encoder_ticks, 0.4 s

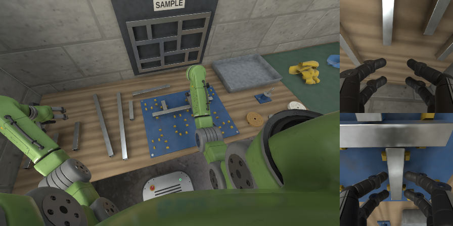R joints 8 0 50 65 105 137 111, 543 -353 35, 1 -38 -92, 100 2 0, 28, tips 18 -22 146, 18 22 146, -18 21 146, -18 -22 146. L joints 35 -8 79 47 51 -116 -76, 565 456 125, 42 4 -91, -11 99 0, 35, tips 18 25 146, 18 -25 146, -18 -25 146, -18 25 146. Torso joints 679. Base. Camera 127 -17 683, 49 -13 -86, -25 -97 1
2135,2042,2612,2783,3240,3610,3314,28,18,-22,146,18,22,146,-18,21,146,-18,-22,146,2443,1953,2951,2579,2626,732,1178,35,18,25,146,18,-25,146,-18,-25,146,-18,25,146,679,0,0,2048

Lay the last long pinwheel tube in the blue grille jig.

2137,2005,2721,2782,3194,3671,3157,34,18,-25,146,18,25,146,-18,26,146,-18,-25,146,2566,2120,2810,2477,2676,754,969,35,18,25,146,18,-25,146,-18,-25,146,-18,25,146,679,0,0,2048
